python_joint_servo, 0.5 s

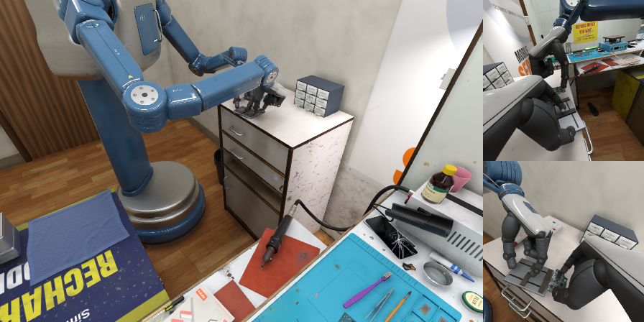R joints 53 41 -61 96 87 -61 -8, 692 -81 224, -27 19 -94, 56 83 1, 23, tips 21 35 177, 21 96 178, 9 62 94, -14 59 84, -31 58 76. L joints 20 28 -36 117 51 -63 19, 597 -16 197, -15 -43 -89, -82 56 -13, 26, tips 23 -33 175, 22 -101 177, 9 -61 101, -14 -57 90, -30 -56 81. Torso joints 445. Camera 743 -1145 729, -11 78 -61, 99 13 0
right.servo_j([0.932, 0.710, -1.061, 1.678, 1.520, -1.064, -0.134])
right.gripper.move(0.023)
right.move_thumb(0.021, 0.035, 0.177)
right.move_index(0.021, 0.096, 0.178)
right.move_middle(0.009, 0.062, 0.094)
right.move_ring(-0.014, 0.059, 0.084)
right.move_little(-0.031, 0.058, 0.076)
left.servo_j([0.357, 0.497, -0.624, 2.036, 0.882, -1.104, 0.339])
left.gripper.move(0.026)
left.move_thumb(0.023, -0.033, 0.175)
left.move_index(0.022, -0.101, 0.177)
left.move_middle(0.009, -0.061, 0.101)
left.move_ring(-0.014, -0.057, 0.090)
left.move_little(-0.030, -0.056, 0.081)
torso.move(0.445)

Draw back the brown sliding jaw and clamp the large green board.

right.servo_j([0.922, 0.709, -1.066, 1.688, 1.508, -1.055, -0.125])
right.gripper.move(0.008)
right.move_thumb(0.021, 0.039, 0.176)
right.move_index(0.021, 0.092, 0.177)
right.move_middle(0.009, 0.062, 0.095)
right.move_ring(-0.014, 0.060, 0.083)
right.move_little(-0.030, 0.058, 0.076)
left.servo_j([0.323, 0.513, -0.612, 2.056, 0.882, -1.053, 0.315])
left.gripper.move(0.000)
left.move_thumb(0.023, -0.053, 0.172)
left.move_index(0.024, -0.080, 0.174)
left.move_middle(0.009, -0.061, 0.093)
left.move_ring(-0.014, -0.058, 0.082)
left.move_little(-0.030, -0.058, 0.075)
